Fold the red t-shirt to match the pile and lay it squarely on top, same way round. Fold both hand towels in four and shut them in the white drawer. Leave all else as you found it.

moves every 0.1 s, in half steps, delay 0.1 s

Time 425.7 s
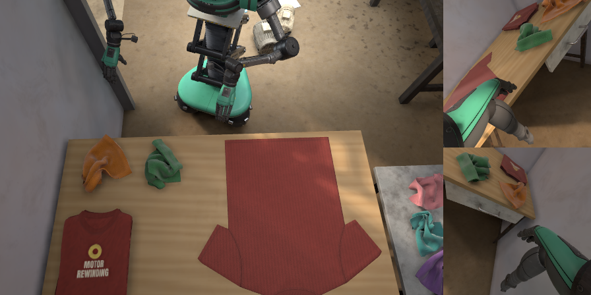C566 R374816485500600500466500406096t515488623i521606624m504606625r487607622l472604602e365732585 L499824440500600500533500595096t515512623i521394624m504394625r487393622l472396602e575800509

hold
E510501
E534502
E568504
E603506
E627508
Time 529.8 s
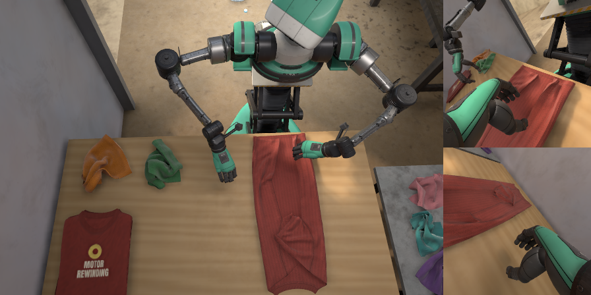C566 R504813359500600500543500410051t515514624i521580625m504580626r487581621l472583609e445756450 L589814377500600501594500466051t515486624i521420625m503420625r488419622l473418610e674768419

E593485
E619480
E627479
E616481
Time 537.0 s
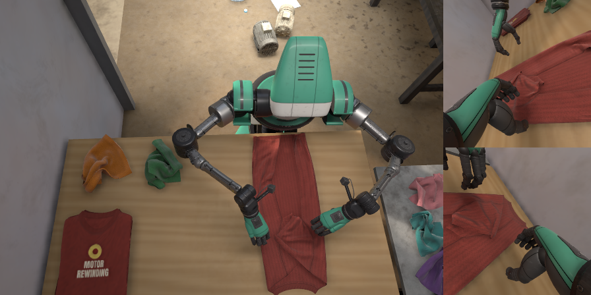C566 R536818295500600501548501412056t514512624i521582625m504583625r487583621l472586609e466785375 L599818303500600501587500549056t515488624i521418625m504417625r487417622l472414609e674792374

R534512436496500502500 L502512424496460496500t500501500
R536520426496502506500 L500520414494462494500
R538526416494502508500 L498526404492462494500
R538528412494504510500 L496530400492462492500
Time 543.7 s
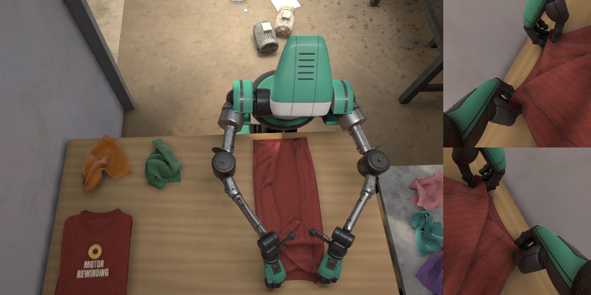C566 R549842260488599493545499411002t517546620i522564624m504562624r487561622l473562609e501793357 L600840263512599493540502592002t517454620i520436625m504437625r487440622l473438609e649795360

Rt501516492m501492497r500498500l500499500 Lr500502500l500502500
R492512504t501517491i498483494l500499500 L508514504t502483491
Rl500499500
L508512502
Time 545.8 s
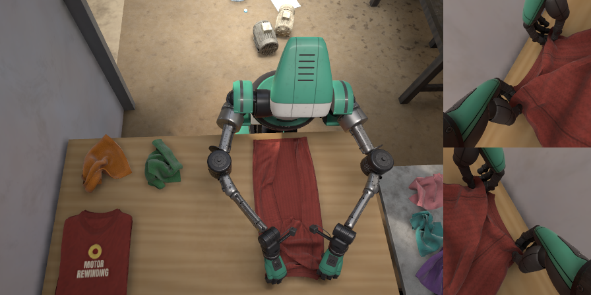C566 R549834265489599494545499411002t517546620i520564625m504562624r487558622l472560609e495790359 L599834268511599495540500592002t517454620i520437625m504438625r487443622l473442609e653793361

R498454538500500494500 L500456534498500508500
R500454538500500494500m500492497 L500456534
R498454538500500494500t502518491e464480516 L502456536500500506500
R498456540498500494500e464480518 L502456538500500506500e532482518
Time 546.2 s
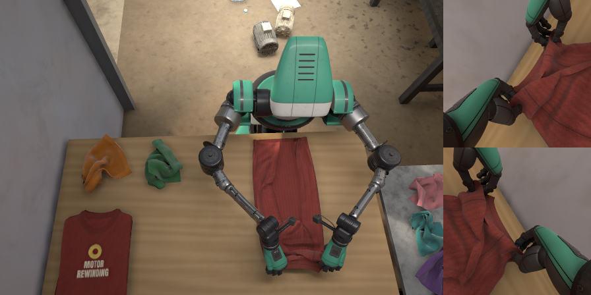C566 R549824273494600493544496410002t517546620i521563625m504561625r487558622l472559609e487787362 L599824276506600493540504592002t517454620i520437625m504438625r487443622l473442609e660791364

R496456540496500492500e462482520 L502456540496500508500
R498456542496500492500r500498500 L500456540494500508500
R496456542496500492500 L500458540494500508500
R496460542494498494500 L502460540496500506500
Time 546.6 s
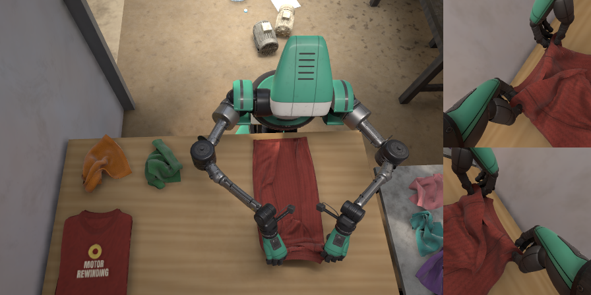C566 R549816280499599490544491411002t517546620i521563625m504561625r487558622l472559609e479784366 L599816282501599490540509591002t517454620i520437625m504438625r487443622l473442609e667788369

R496460542494498494500m500492497 L502460542496500506500
R498460542496500494500 L500456544494500506500
R498458544496500492500t502519491l500499500 L500458544494500506500
R498458544496500494500 L502458544496500506500
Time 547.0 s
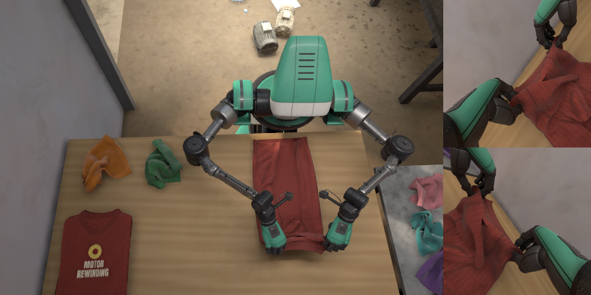C566 R548808288503599486544486411002t517546620i521563625m503561625r487557622l472559609e473782370 L599808291497599485539514591002t517454620i520437625m504438625r487443622l473442609e672786373

R496460544496500494500i499482494 L502460542496500506500
R498462542496500494500t502519490i499481494m501491497 L500460542496500506500
R498468536 L500468536496500504500
R498476528498500496500t502520490r501498500l500499500 L500476526498500502500
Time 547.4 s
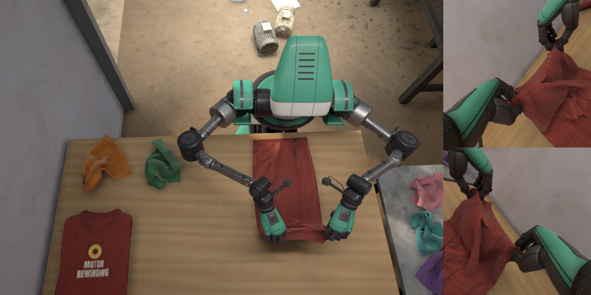C566 R548800296507598483544481412001t517546621i520563626m504561625r487557622l472558609e468781374 L599800298493598482538519590002t517454620i520437626m504438625r487443622l473442609e677785377

R498486514i500480493m500491496 L500488514
R500496504t502521489l500499500
Rm501490496r500498499
Rl500499500
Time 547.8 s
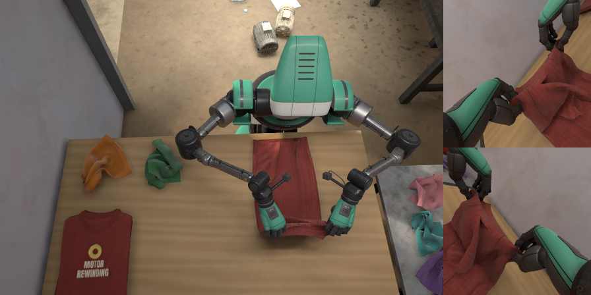C566 R548798297508598482543480412001t516545621i520563626m504560625r488556622l472557609e467781375 L599799300493598482539519590002t517454620i520437626m504438625r487443622l473442609e677785378

hold
hold
B496500500
Rt502522489 B486500500
B471500500
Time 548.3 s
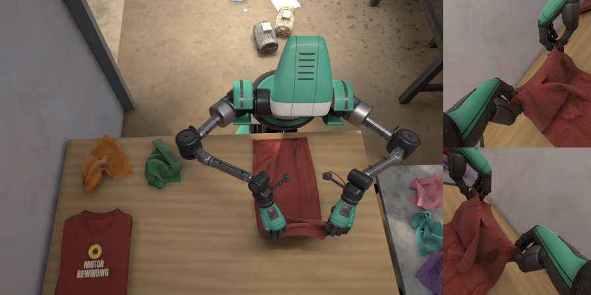C566 R548799298508598483543481412001t517545621i520563626m504560626r487556622l472556609e467781377 L599799301493598483539519590002t517454620i520437626m504438625r487443622l473442609e677785379

B457500500
Ri500479493r500498500 B445500500
Ri500479492 B437500500
Rl500499500 B433500500
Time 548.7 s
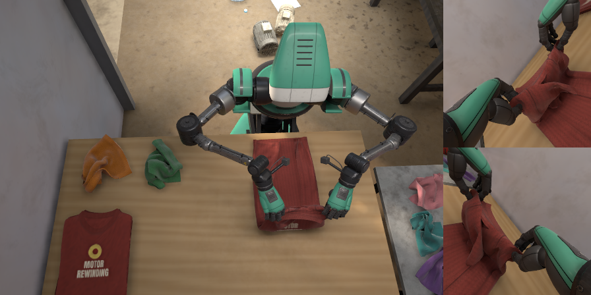C566 R548798319508598482543480412001t517545622i520563626m504560626r487555622l472556609e467781397 L598799322493598482539519590002t517454620i520437626m504438625r487443622l473442609e677785400

Rm500490496 B434500500
B438500500
Rt502523488 B445500500
B456500500
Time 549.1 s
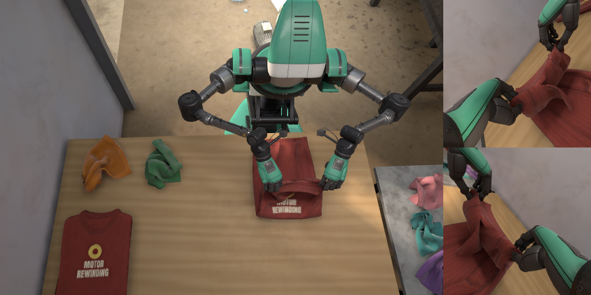C566 R548798345508598482543480412001t517545622i520562626m504560626r487555622l472555609e467781422 L598798348493598482539519590002t517454620i520437626m504438625r487443622l473442609e677785425

B469500500
B484500500
hold
hold
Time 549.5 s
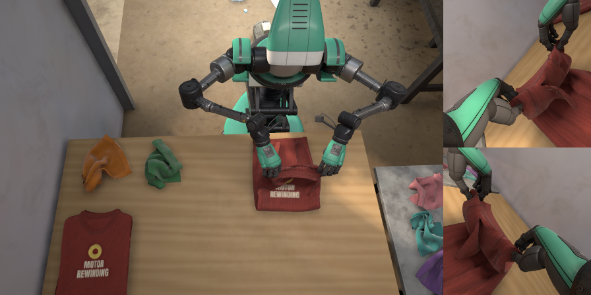C566 R548798354508598482543480412001t517545622i520562626m504560626r487555622l472555609e467781430 L598798356493598482539519590002t517454620i520437626m504438625r487443622l473442609e677785433

hold
hold
hold
hold
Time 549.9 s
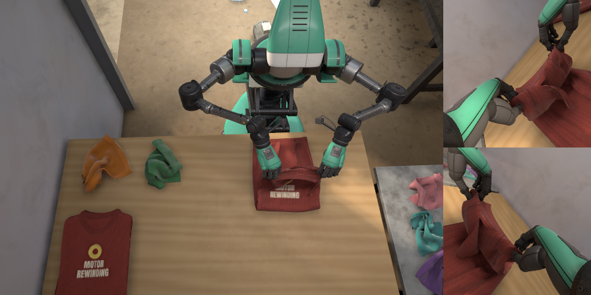C566 R548798353508598482543480412001t517545622i520562626m504560626r487555622l472555609e467781430 L598799355493598482539519590002t517454620i520437626m504438625r487443622l473442609e677785433

hold
hold
hold
hold
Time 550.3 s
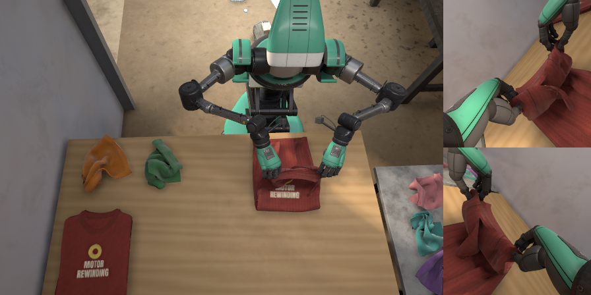C566 R548798353508598482543480412001t517545622i520562626m504560626r487555622l472555609e467781430 L598799355493598482539519590002t517454620i520437626m504438625r487443622l473442609e677785433

hold
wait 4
R500504510 L498504508
R500512518 L496512518
R500522528498500498500 L492520530498500502500
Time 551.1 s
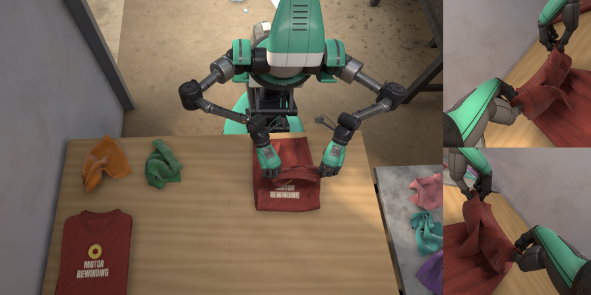C566 R548800355508598482543480412001t517545622i520562626m504560626r487555622l472555609e466781431 L598800357493598482539519590002t517454620i520437626m504438625r487443622l473442609e677785433

R500528536 L492526536
R502532540498500498500 L492530540498500502500
R500532540 L494532540498500502500
R500534538498498500500 L494534538498502502500
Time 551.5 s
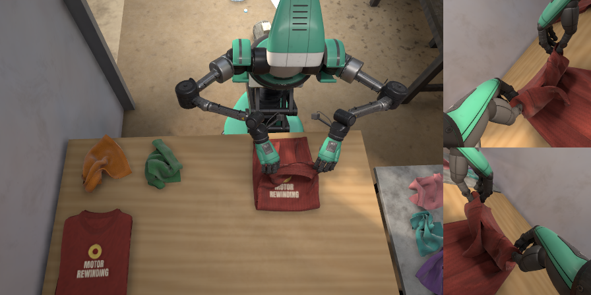C566 R548806362510598480543478412001t517545622i520562626m504560626r487555622l472555609e462784435 L596807365492598480538522590001t517454620i520437626m504438625r487443622l473442609e681788437

R500536536498498500500 L494534536498502502500
R500538534 L496536534
R498536534500500498500 L498536534
R498538532 L498538534500500500500
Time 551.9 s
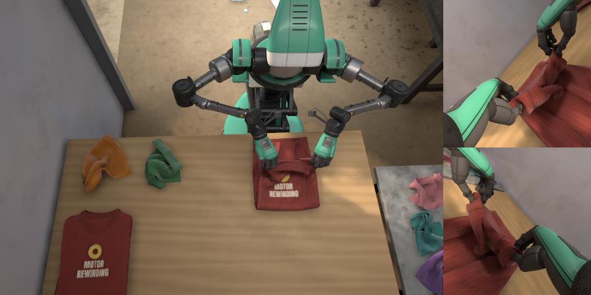C566 R548813368510597480544477413001t517545622i520562626m504560626r487555622l472555609e458788438 L595813371491597479539523589001t517454620i520437626m504438625r487443622l473442609e684791441

R496538532 L498538534
R498540532500500500500e484508520 L498540532498500500500
R498540530498500500500 L498540532
R498540530 L500540532e512506518
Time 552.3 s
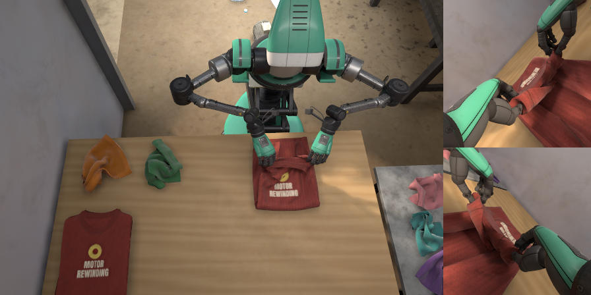C566 R548821375510597479544476413001t517545622i520562626m504560626r487555622l472555609e455790442 L595821377491597478539524589001t517454620i520437626m504438625r487443622l473442609e687794444

R498540530 L498540530500500502500
R498540528 L500540530
R500538528 L500540528
R500534524 L500532522
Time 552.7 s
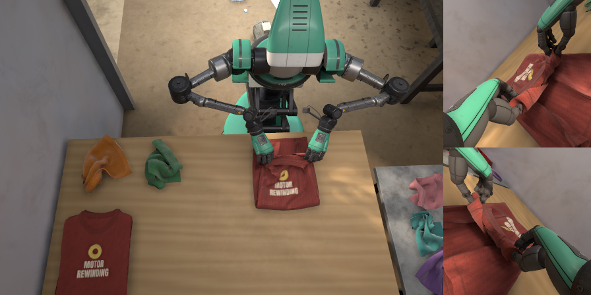C566 R547829380510597479544476413001t517545622i520562626m504560626r487555622l472555609e453793446 L595829383490597478539524589001t517454620i520437626m504438625r487443622l473442609e689796448

R500524516 L498524516
R500514508 L500512510
R500504504500500498500 L500504504
hold
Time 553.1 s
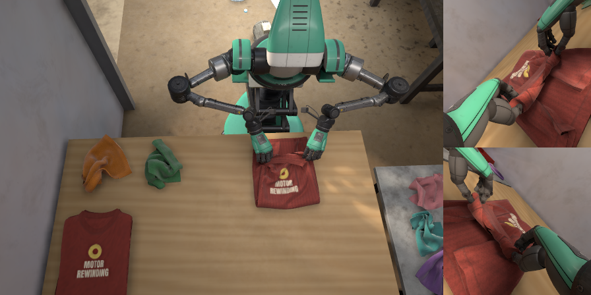C566 R547832382511597479544476413001t517545622i520562626m504560626r487555622l472555609e452794447 L595832385490597478539524589001t517454620i520437626m504438625r487443622l473442609e689797449

hold
hold
hold
hold
hold
hold
R500500500
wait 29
L500500502
R500500506502502502500 L500502506502500498500
R500502514506502504500 L500504514506500496500
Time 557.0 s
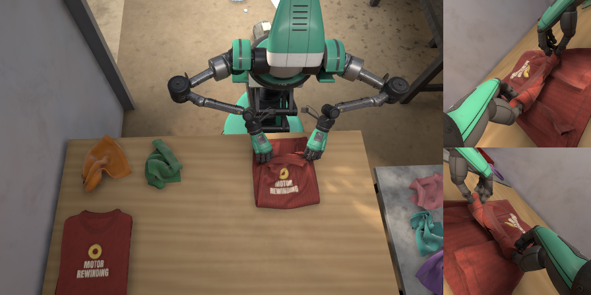C566 R547833383511597479543476413001t517545622i520562626m504560626r487555622l472555609e452794447 L595833385490597479539523589001t517454620i520437626m504438625r487443622l473442609e689797448

R500506522510500506500 L500504522510500494500
R500508526514500508500 L500506526514498494500t502482491m501509497
R500508522514500508500t501516493i500483494m500492496r500500499l500501500 L500506524514500494500t502483492i500518494
R500504514512500508500t499500499i501492497m500497498r500504500l500505500 L498506516512500494500t502484492m500508497
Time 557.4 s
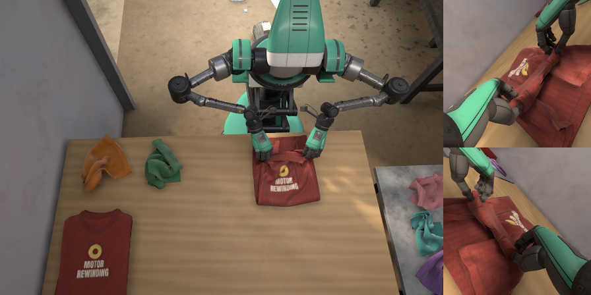C566 R547834387507599486544484411001t517545622i520562626m504560626r487555622l472555609e453794445 L595834390494599485539516591002t517454620i520437626m504438625r487443622l473442609e688796447

R498502506508500504500t498488502i501500499m500502499r500508500l500508500 L500504508508500496500t501490496i500513496m500506498r500499500l500499500
R500502504t498486503m501503500r500507500l501507500 Lt499503501i500506498m500502499r500496500l500496500
R500502502t498488502i500503500m500504500l500505500 Lt498513503i500501499m500499499r500495500l500494500
Rt499494501m500502500 L500500502t498514503i500499500m500498500r500496500l500495500
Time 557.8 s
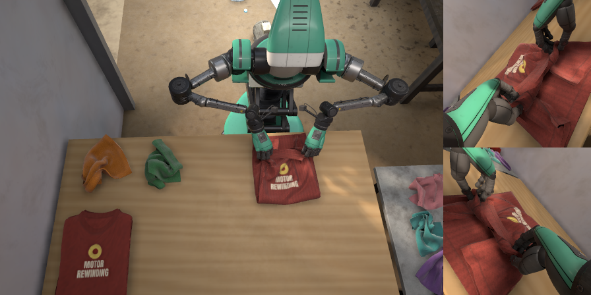C566 R547835388504599490544489411015t515532624i521562625m504562625r487563622l473563609e453793444 L595834391496599490539511591004t517458622i521439625m504439625r487440622l473439609e688796446

Rt500499500l500501500 Lt498512502l500497500
Rt500499499i500502500m500502500r500503500l500503500 Lt500506501i500497501m500498501r500497500l500497500
Rt500497499i500505500m500505500r500505500l500505500 Lt500505500i500495500m500495500r500494500l500494500
Rt500497500i500504500 Ll500495500
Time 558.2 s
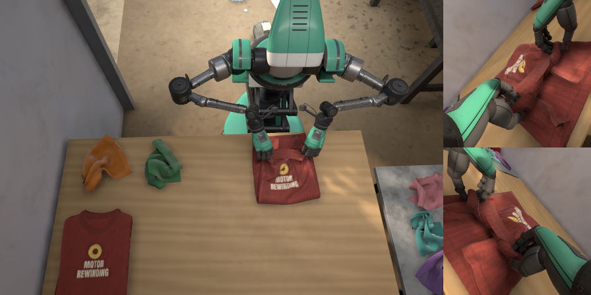C566 R547835388504599490544490411021t515529624i521564625m504564625r487565622l472567609e453793444 L595835391496599490539511591020t515471625i521436626m504436626r487436622l472434609e688796446

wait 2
Li500499500
Rt500497500i500503500m500502500r500503500l500503500 Lt500502500i500497500m500498500r500498500l500498500
R500498502t500494500i500505500m500505500r500505500l500506500 L500498500t500505500i500494500m500495500r500495500l500495500
Ri500505500
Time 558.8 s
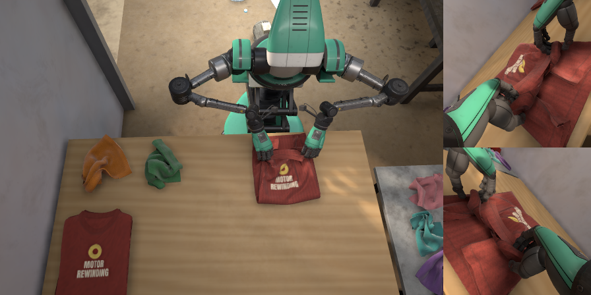C566 R547835388504599490544489411030t515525624i521569625m504569625r487570622l472572609e453793444 L595835391496599490539511591029t515475624i521431625m504431625r487430622l472428609e688796446

R500498500
L500498500
R500498500
Rt501497500i500503500m500503500r500503500l500503500 Lt500503500i500498500m500498500r500498500l500497500
R500496500t501495500i500505500m500505500r500505500l500505500 L500496500t500505500i500495500m500495500r500495500l500495500
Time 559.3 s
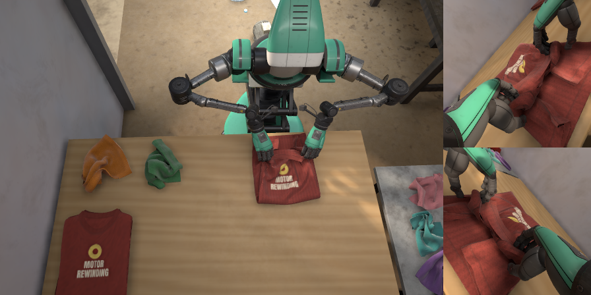C566 R547834388504599490544489411038t515520624i521573625m504573625r487573622l472576609e453793444 L595834391496599490539511591037t515479624i521427625m504427625r487426622l472425609e688796446

R500492498502502502500t500496500 L500492500504500498500
R500484494512504506500e514480480 L498484494512498494500
R502476488520504510500 L496476486520496492500
R504470482522504510500 L496470482520494490500
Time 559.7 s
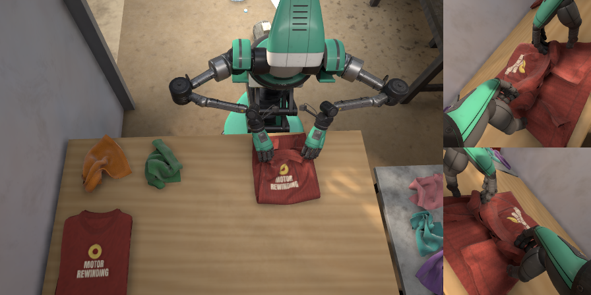C566 R547832388502600495543495410047t515516624i521578625m504578625r487578622l472580609e456790441 L595832391498600495539505592046t514483624i521423625m504422625r487422622l472420609e685794442

R506470482518504510500 L496470482518496492500
R506468482514504508500 L496468484516496492500
R504468484512504506500 L498468484514496494500
R502474486510502504500 L498474486512498496500
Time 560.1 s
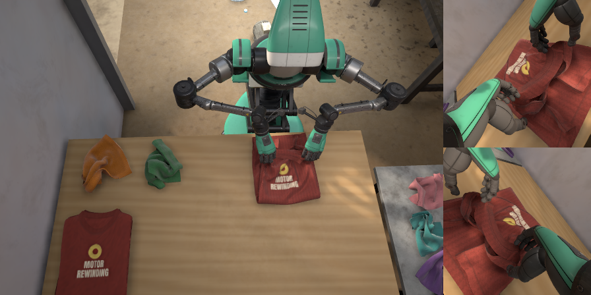C566 R548826384496600509540510409047t515516624i521578625m504578625r487578622l472580609e461787435 L594826387504600509535490593046t514484624i521422625m504422625r487421622l472420609e680791435

R502480490508502504500 L498482488508498498500
L498490494504500498500e492488492
hold
L500498502
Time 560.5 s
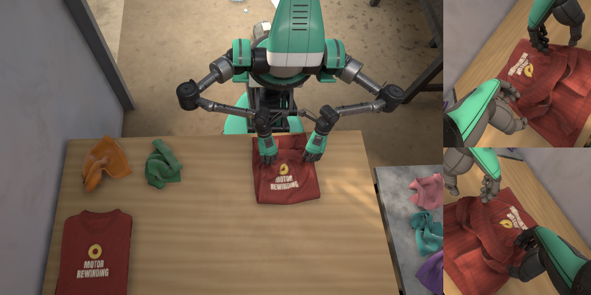C566 R548823383494599513539514409047t515516624i521578625m504578625r487578622l472580609e464786432 L594823386505599513535486593046t514484624i521422625m504422625r487421622l472420609e678789434

hold
hold
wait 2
R498500500
hold
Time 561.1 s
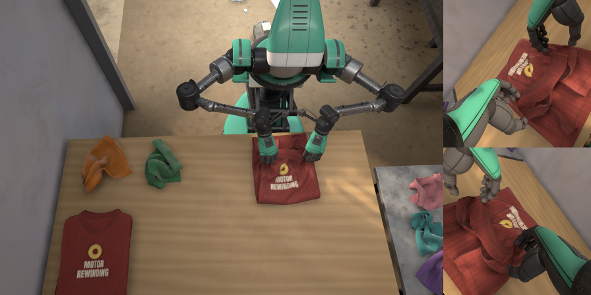C566 R548823383494599512539514409047t515516624i521578625m504578625r487578622l472580609e463786433 L594823386505599513535486593046t514484624i521422625m504422625r487421622l472420609e678789434

hold
hold
R500500496504500502500t500499500i500501500m500501500r500502500l500501500 L500500492504500498500t501502500i500499500m500499500r500499500l500498500
R502500488508500504500t500497500i500502500m500502500r500503500l500502500 L500500484508500498500i500498500m500498500r500498500
R504500478514500506500t500496500i500503500m500503500r500504500l501503500 L500500474512500496500t500504500i500497500m500496500r500497500l500496500
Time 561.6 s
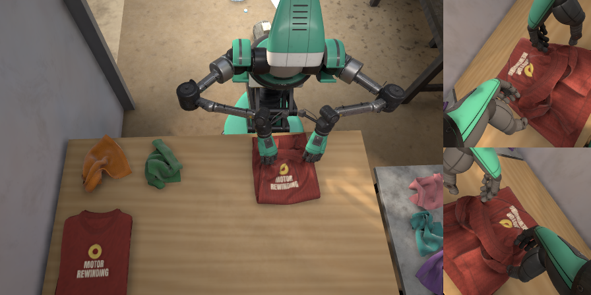C566 R548823382493599515539516409049t515515624i521579625m504579625r487580622l472581609e465785431 L594823385506599515535483592048t515485624i521421625m504421625r487421622l472419609e677789432

R504502474518500508500t500498500r500502500 L502502468518500494500t500502500m500498500l500498500
R504504474522500510500t500497500i500503500m500503500r500503500l500503500 L500506466522500492500t500504500i500497500m500497500r500497500l500497500
R502510478524500510500 L500510472524500492500
R502520486516500506500 L500520484516500494500t500502500
